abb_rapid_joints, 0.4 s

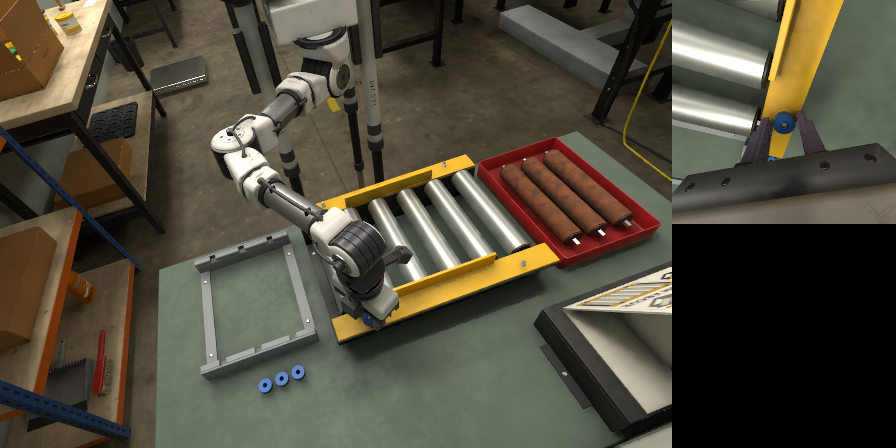R joints 51 94 -89 80 93 -92 89, 826 -110 112, 0 0 -100, 86 50 0, 34. Torso joints 617. Base. Camera 1137 -170 768, -65 8 -76, 28 95 -15
MoveAbsJ [50.6,93.6,-88.7,79.8,93.3,-92.0,89.1], vmax, fine, tool0;
g_MoveTo 34.5;
Set_torso [616.6];
Set_base [0.0,0.0,0.0];

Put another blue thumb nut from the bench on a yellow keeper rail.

MoveAbsJ [50.6,94.6,-87.6,79.3,94.1,-93.2,87.2], vmax, fine, tool0;
g_MoveTo 41.1;
